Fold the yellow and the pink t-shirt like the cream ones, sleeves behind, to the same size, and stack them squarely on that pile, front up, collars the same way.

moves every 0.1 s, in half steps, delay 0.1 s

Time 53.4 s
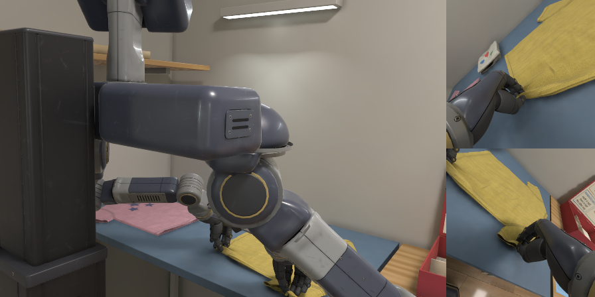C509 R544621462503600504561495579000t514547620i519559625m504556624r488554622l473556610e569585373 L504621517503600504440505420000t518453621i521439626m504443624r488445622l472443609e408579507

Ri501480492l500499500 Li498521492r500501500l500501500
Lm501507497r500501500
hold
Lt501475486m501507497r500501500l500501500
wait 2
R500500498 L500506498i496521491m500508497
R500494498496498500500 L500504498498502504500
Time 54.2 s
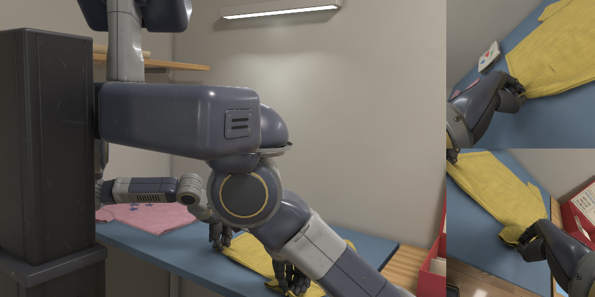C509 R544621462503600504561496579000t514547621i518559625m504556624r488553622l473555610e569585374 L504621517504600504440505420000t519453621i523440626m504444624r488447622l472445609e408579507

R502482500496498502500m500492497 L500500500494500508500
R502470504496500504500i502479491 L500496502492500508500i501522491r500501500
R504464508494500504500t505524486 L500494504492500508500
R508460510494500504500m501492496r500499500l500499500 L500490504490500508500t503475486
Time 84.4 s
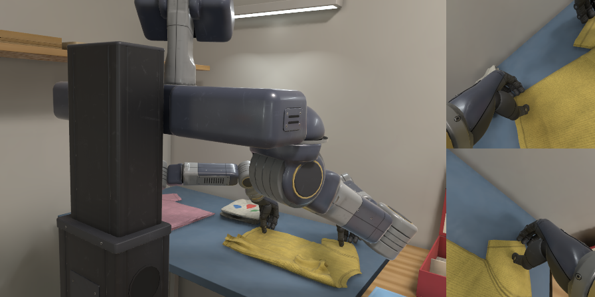C509 R603620540502600503561496579030t515524624i521569626m504569625r488570622l472572609e589573438 L544620562502600503440503420030t515476625i521431625m504430626r488430622l473428609e448572538

R498506498
L500504500
Rt500500501 L500506500
hold
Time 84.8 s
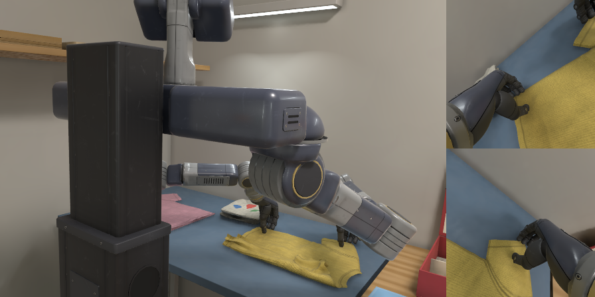C509 R603620540502600503561496579030t515525624i521569626m504569625r488570622l472572609e589573438 L544620562502600503440503420030t515476624i521431625m504430626r488430622l473428609e448572538

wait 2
Rt500503500i500497500m500499500r500493500l500493500 L498506498t500497499i500501500m500502499r500506500l500506500
R498506496t501508499i500495499m500498500 Lt501491498i500504499m500503499
Rt501514497i500491498m500496499r500494500 L496506496t501484496i500508498m500505498
R498506494t502520494i500489497m500494498r500496500l500497500 L496506496t502476493i499512497m500506498
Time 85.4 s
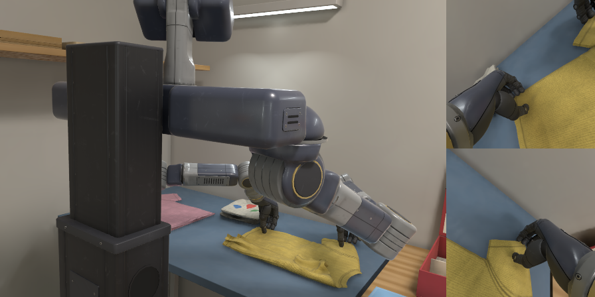C509 R603620540502600503561497579023t515528624i521566625m504568625r488564622l472566609e589574438 L544621562502600503440503420023t515471623i521433625m504432625r488435622l473433609e448573538

R496504494t502520493i500489497m500493498r500497500l500497500 L496504496t503472489i499515496m500508498r500501500l500501500
R496502494t501513495r500497500 L496502494m500507498r500502500l500502500
R496502494t501510496i500492498m500496500r500497500l500497500 L496502494t502484493i500511497m500507499r500503500l500504500
R496502494t501509497m500497500 L496504494t502487494r500504500l500504500
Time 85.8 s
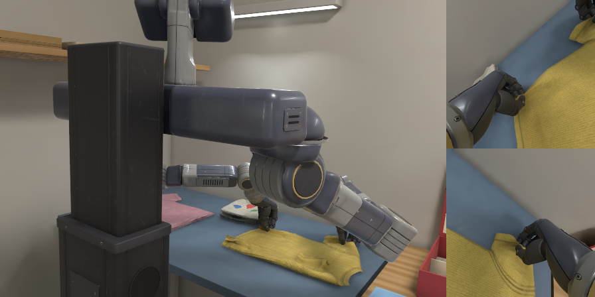C509 R602621539502600503561496579001t516544620i521559624m504560623r488561622l472563609e589574437 L544621561502600503440504420000t516454619i520440623m504439623r488437622l473435609e447573538

R496502496t502513495i499489497m500496500r500498500l500497500 L496506494t502487494i500512496m500505499r500504500l500504500
R496504496r500497500l500497500 L496506494t501488495i500512497m500505499r500504500l500504500
R496504494t502515494i499487496m500496500r500497500l500497500 L496508494t501487494i499513496
R496506494t502514494r500497500l500497500 L496508494m500505499r500502500
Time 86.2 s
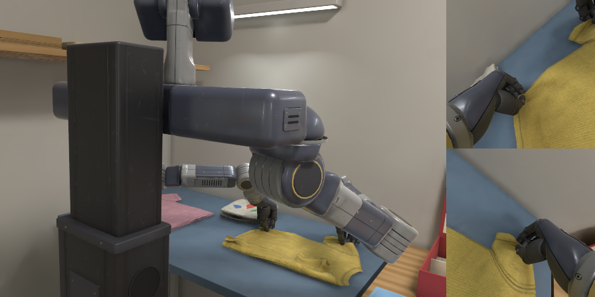C509 R602621539502600504561496579000t516545620i521559625m504557623r488557622l472559609e589575436 L543621561503600503440504420000t517454620i521440624m504442624r488442622l472440609e446574538

R496506494t503521489i499483493m500494498r500497500 L494508492t502481490i499516494m501507498r500502500l500502500
R496508494t503523488i499481493m500494498l501498500 Lt503479489i499517493
R498508494i499480492r500498500 L496508494m501507497
Rt503524487m500494498l500498500 Lt503478488i499518493m500507497r500501500l500501500
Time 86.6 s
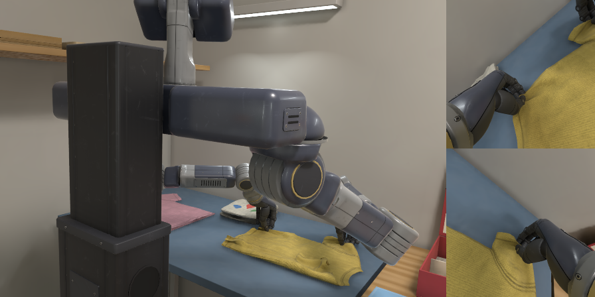C509 R601621538502600504561495579000t516545621i521559625m504555623r488554622l472556609e589575436 L543621560503600503440504420000t517453620i520440624m505443624r488444622l472443609e446574538

R496508496t503524487i498479492m501494498r500498500l500498500
Rt503524487l500498500 Li501519493r500501500
Ri497478491m501494497r500498500 Lt503478488m500507497l500501500
Rt503525486l500499500 Li500520493r500501500
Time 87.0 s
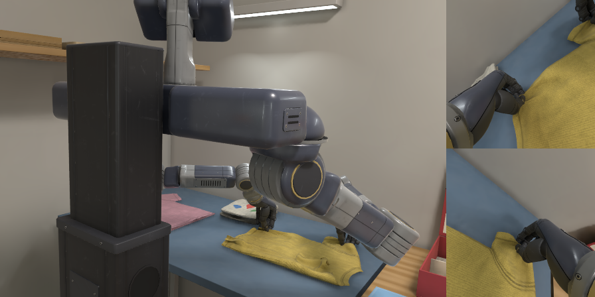C509 R601621538502600504561495579000t517546621i522559626m505554623r488552622l472554609e589575436 L543621560503600503440504420000t517453620i521440625m504444624r488445622l472443609e446574538

Rm500493497l500499500 Lm501506498r500501500l500501500
Lt502477488m501506498l500501500
R500508496 Li500521492r500501500l500501500
Lt503476487i500521492m500506497r500501500l500501500
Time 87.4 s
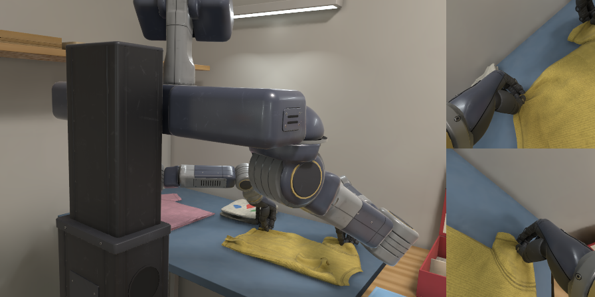C509 R601621538502600504561495579000t516546621i520559626m504553623r488551622l472553609e589575436 L543621560503600503440504420000t517453621i520440625m504446624r488446622l472445609e446574538

Lr500502500l500501500
Lm500506497l500501500
Lt501476486
L498510498
R500506496
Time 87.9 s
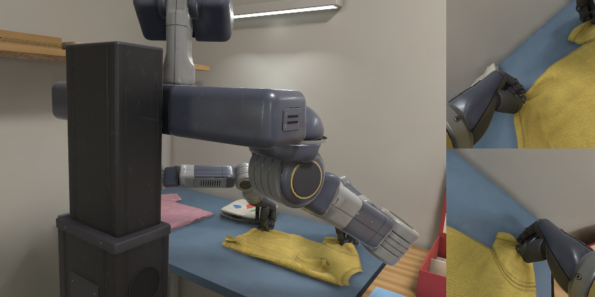C509 R601621538502600504561496579000t516546621i520559626m504553623r488551622l472553609e589575436 L543621560503600503440504420000t518453621i523440625m504448623r488448622l472446609e446574538

R500502496 L498508498
R500494496 L498506498500500500500
R498486496500500498500 L496504496
R496476494i499477490r500499500 L496500496502500500500i497521491l500501500
R496472492500500498500 L496498494t502475486
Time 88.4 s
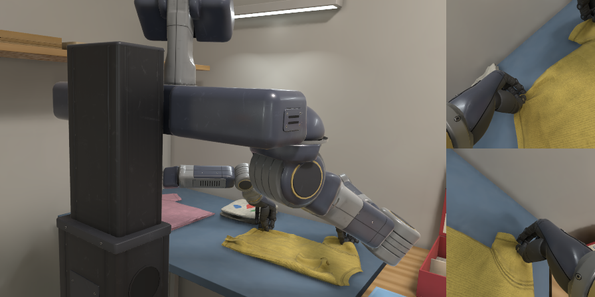C509 R601618537503600504561495579000t516546621i522559626m504553624r488551622l472553609e590575435 L542621560503600504440505421000t518453621i522440626m504448623r488448622l472446609e445574537

R494470490502500498500 L496494494504502498500i498522491
R490470488502500496500t503525486i494480491l500499500 L494490494506502496500
R486468484504500496500i493482492 L494490492506500494500
R482468478506500496500 L494490490508500494500r500501500
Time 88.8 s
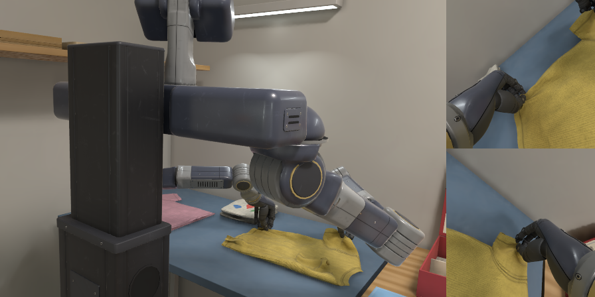C509 R599612535505600506560492579000t515548620i524556626m504554624r488550622l472552609e591574433 L541619559506600508439510421000t518453621i521440626m504448623r488448622l472447609e443575537

R480470472506500496500i495480491m501492497r500499500e508502476 L492490490508500494500
R476474468506500496500l500499500e506502476 L490490488508500492500
R474480468506500494500i492483492e502510474 L490492488510500492500m501506498
R474490466506500494500i493482492e498516472 L492494488510500494500
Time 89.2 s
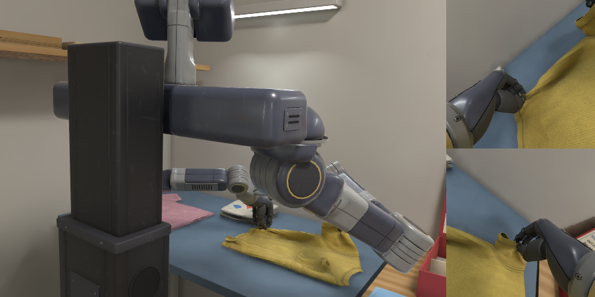C509 R594606528509599511560486579000t515549620i526554625m504555624r488550622l472551609e592576427 L540617557512598515440519422000t518453621i521440626m504448623r488449622l472447609e439578535

R474496466506500496500e496518470 L490496488508500494500
R474498466506500496500e494520470 L490498488508500494500
R472498466508500494500i494481491m501491496e492522470 L492498488510500494500i498523491
R472498464508500494500e490522468 L492498486510500492500
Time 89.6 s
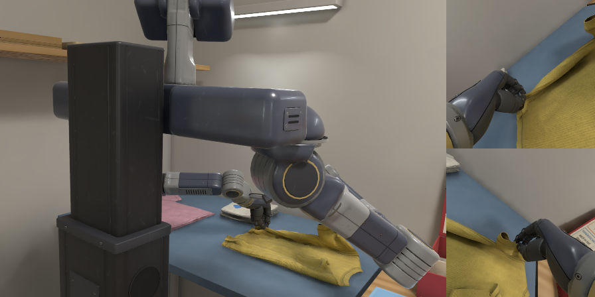C509 R589605521513598516559479578000t514549620i524555626m504555625r488549622l472551609e591581419 L538617554516596521441527424000t517453621i519440626m504448624r488449622l472447609e436581532

R472500464506500494500t505523487e488522468 L490498488508500492500t502475486
R472502464506500494500i498478490e488522470 L490500488508500494500r500501500l500501500
R472504464508500494500e486522466 L490500490508500494500i504524490
R474508464508500494500m501488494r500499500 L492502488508500494500m501505497
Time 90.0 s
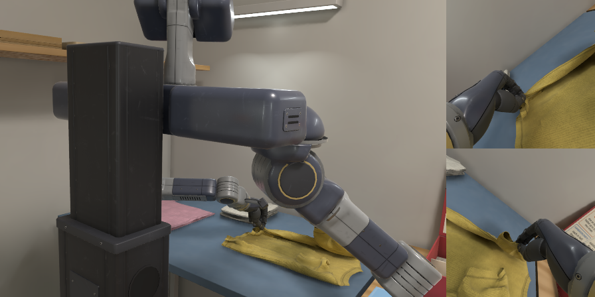C509 R583606513518596522558472576000t513550620i521557626m504557626r488549622l472551609e588586411 L537617552521594528443535426000t519451621i517439626m504450623r488450622l472448609e432584529

R474514466508500494500 L490504488510500494500
R472520466506500494500 L490504488510500492500t498476486m500502499
R472520466506500494500 L492504488508500492500e486512486
R474520468508500494500 L492504488508500494500i495524490e488510488
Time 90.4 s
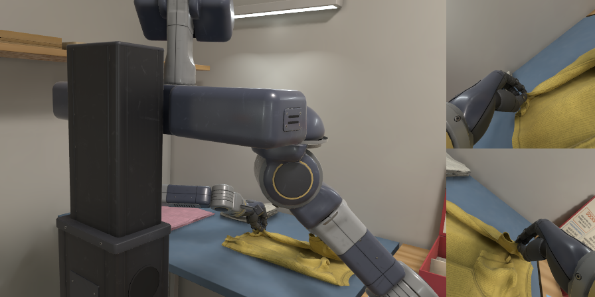C509 R577609506522593528557465574000t513550620i522557626m505557626r488549622l472551609e582592402 L535617550526590534445543429000t523450621i525439627m505454621r488450622l472448609e428587525

R478520470508500494500 L492504488510500494500l501501500e488512484
R478518472506500496500 L492504490510500492500
R478516474504500496500 L492506490508500494500t499478487r500501500
R482514476504500496500 L492506492506500494500t503484490
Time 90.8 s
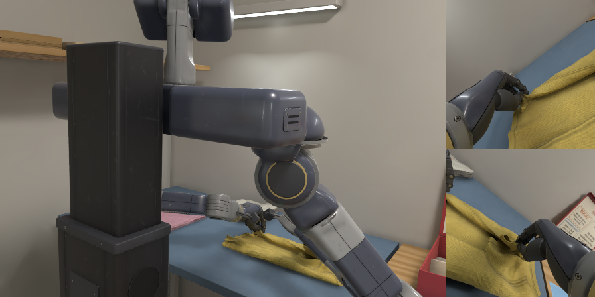C509 R572613500526591532555459572000t513550620i522557626m505557626r488549622l472551609e577594394 L534618548531586540447551432000t516439615i525452623m504453621r488450622l473449609e425590522

R484512480504500496500 L494506492506500494500t503490493i495510495
R486510482504500496500 L494504494506500496500i495510495m500503499
R490510486504500498500 L496504494506500496500
R494508490 Li496512494
